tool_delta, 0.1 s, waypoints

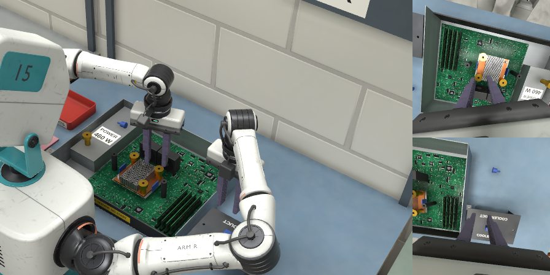R 137 1165 1076, 0 100 0, 83 0 -56, 34. L -50 1184 1241, 0 100 0, -97 0 22, 35. Base. Camera 1265, 5 66 75, 100 -7 0

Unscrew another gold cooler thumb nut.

R500500500 L501493512501499527500
